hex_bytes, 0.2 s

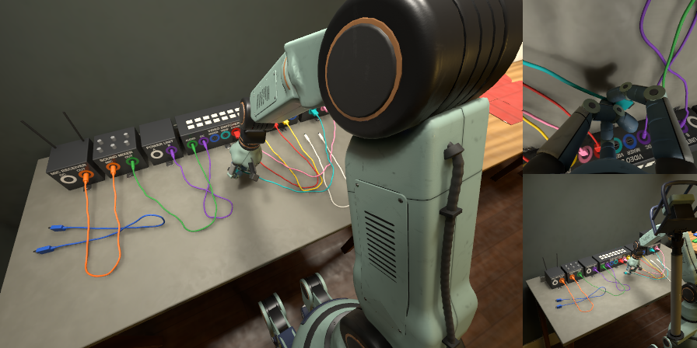R -68 545 426, -23 97 6, -94 -24 24, 14, tips 0 28 103, 8 -1 130, -8 -2 129. Base. Camera 589, 0 79 61, 100 0 0

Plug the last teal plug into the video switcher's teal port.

76F89D6FF7F276A996EB5800800800800800800800800800800800800
